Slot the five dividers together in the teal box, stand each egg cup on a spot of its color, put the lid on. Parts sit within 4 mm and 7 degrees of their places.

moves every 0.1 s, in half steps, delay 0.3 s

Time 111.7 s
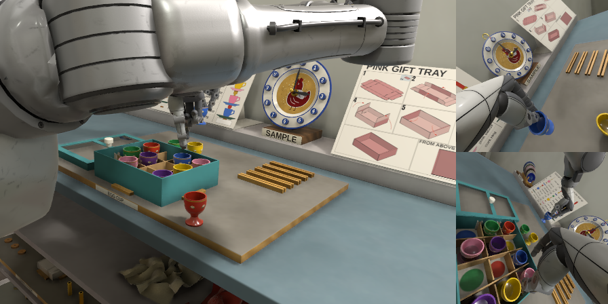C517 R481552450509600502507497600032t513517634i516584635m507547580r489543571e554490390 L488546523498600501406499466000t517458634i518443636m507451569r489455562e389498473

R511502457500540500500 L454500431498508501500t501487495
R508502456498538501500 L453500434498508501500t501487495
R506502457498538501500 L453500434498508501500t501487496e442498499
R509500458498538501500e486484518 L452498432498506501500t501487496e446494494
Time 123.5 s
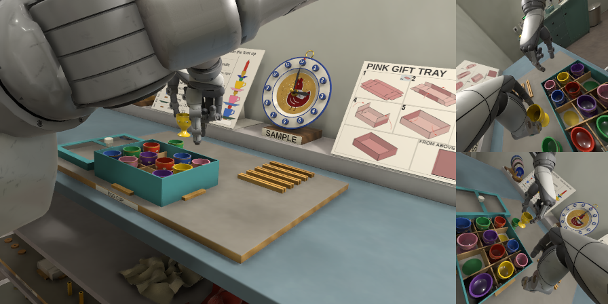C517 R492547441500600500514500599028t513519634i516582636m507547580r489544571e555463374 L476545482499600501414499552022t514475634i517423635m507451568r489454560e373498475

R560482467 L475500465499466498500t500488498
R547486473 L477506471499472498500t500488498
R532490483 L483516483499482498500t500488497
R518494492 L492522493497492499500t500488497
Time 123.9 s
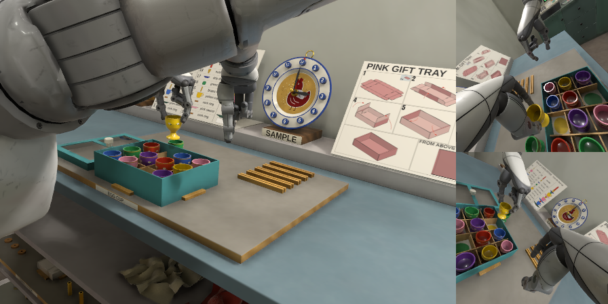C517 R507542433500600500514500599028t513519634i516582636m507547580r489544571e562464352 L470546475499600501404499527022t514475634i517423635m507451568r489453560e361493475

R507496497 L496516497498496501500t500488497
R503496496 L497508499t500488498
Lt500488498
L496498497t500488498
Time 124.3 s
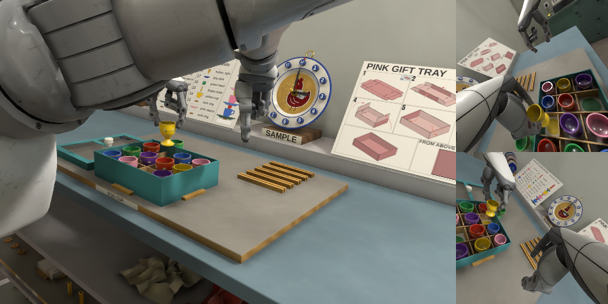C517 R513541430500600500514500599028t513519634i516582636m507547580r489544571e564465341 L468549471500600500401500515022t514475634i517423635m507451568r489453560e355493475

Lt500488497
Lt500488497
Lt500488497
Lt500488498
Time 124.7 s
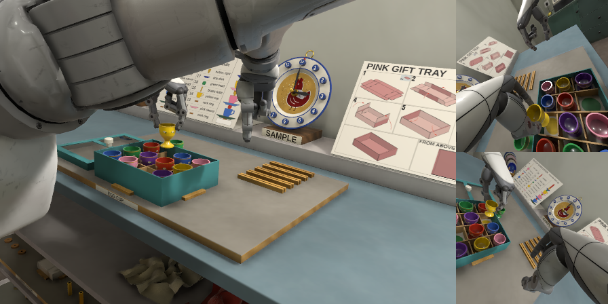C517 R514541429500600500514500599028t513519634i516582636m507547580r489544571e564465340 L468550471499600500401499515022t514475634i517423635m507451568r489453560e355494475

R496498500 Lt500488498
Lt500488498
Lt500488497
Lt499488497
Lt499488497
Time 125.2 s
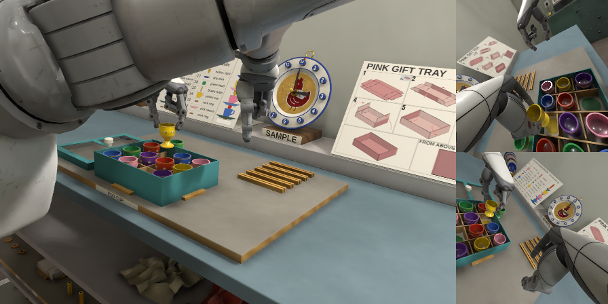C517 R514541429500600500514500599028t513519634i516582636m507547580r489544571e564465340 L468550471499600500401499515022t514475634i517423635m507451568r489453560e355494475

R496498497 Lt499488498
L497508499502500499500t499488498
L496526500t499488498
L496544500t499488497
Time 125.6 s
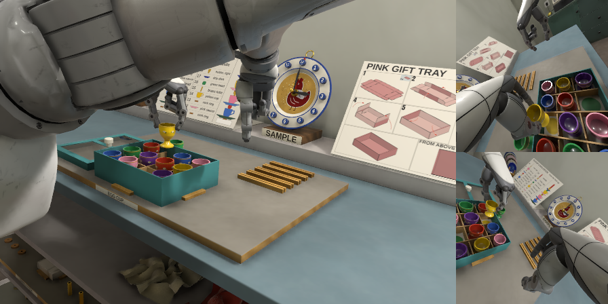C517 R514541430500600500514500599028t513519634i516582636m507547580r489544571e564465340 L468550471499600500401499515022t514475634i517423635m507451568r489453560e355494475

L496560500499500498500t499488497
L496560497t499488497e501536502
L498544496t499488497
L497524499t500494499i501506499
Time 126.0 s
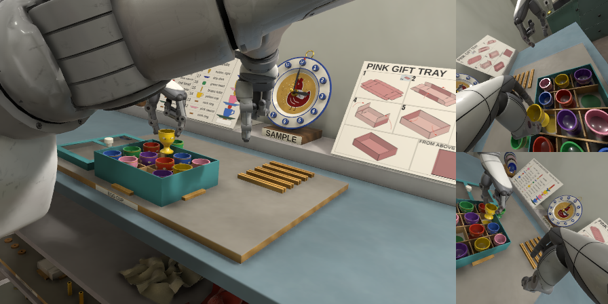C517 R513541429500600500514500599028t513519634i516582636m507547580r489544571e564465340 L467555472499600500401499515022t514475634i517423635m507451568r489453560e355497475

L497508499502498499500t500500501i500501500
Lt500501500i500499500
hold
Lt500500499i500499500
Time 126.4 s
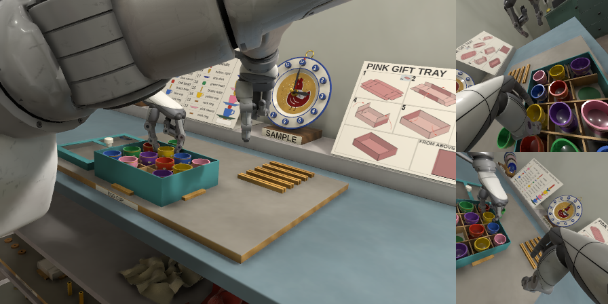C517 R513541430500600500514500599028t513519634i516582636m507547580r489544571e564465340 L467566471500600500401500515022t514475634i517423635m507451568r489453560e355503475

Lt500501500i500499500
Lt499503500i500497500
hold
Lt500503500m500501504r500502504
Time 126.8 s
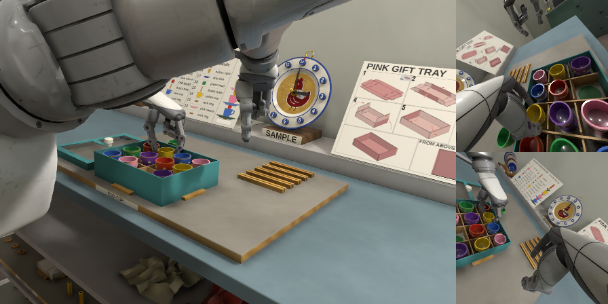C517 R513541429500600500514500599028t513519634i516582636m507547580r489544571e564465340 L467566471500600500401500514025t514477634i517421635m507451568r489453560e355503475

Lm500502508r500503507
L497490499m500502508r500503507
L497474499m500500506r500501506
L499452503m500500504r500500504
L501432511m500500503r500500503
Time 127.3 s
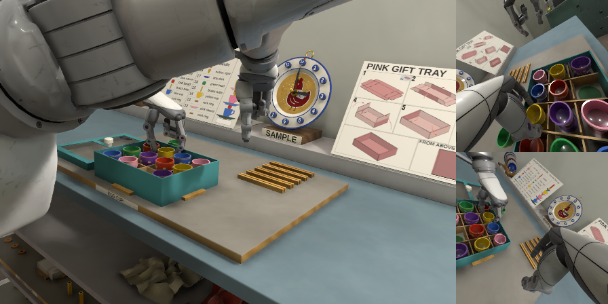C517 R513541429500600500514500599028t513519634i516582636m507547580r489544571e564465340 L467566471500600500401500514029t514480634i517418635m507453574r489456565e355503475

L504440536t500502500i500498500
L508472574m500500501
L510502592t500502500
L510518588e535514504
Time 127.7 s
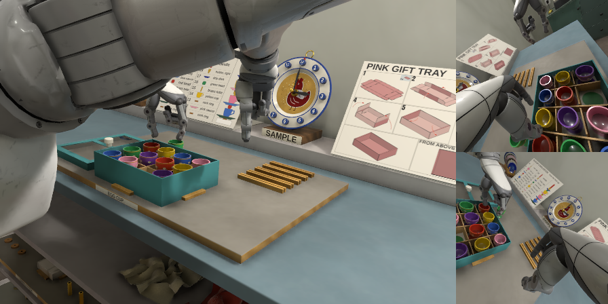C517 R513541429500600500514500599028t513519634i516582636m507547580r489544571e564465340 L468555474500600501401500514029t513480634i517418635m507453579r489456571e355498475

L505524562
L501524530502502499500
L499520507
L498510501
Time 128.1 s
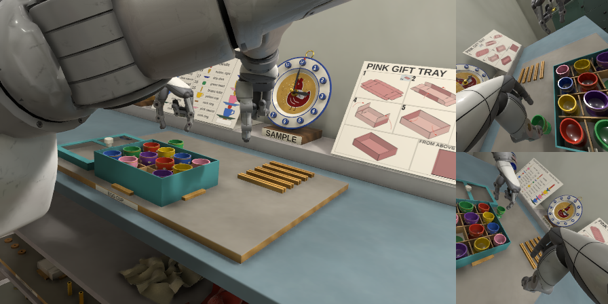C517 R514541430500600500514500599028t513519634i516582636m507547580r489544571e564465341 L470556492500600500401500514032t513482634i516416635m507453580r489456571e360498475

hold
L497500499
hold
hold
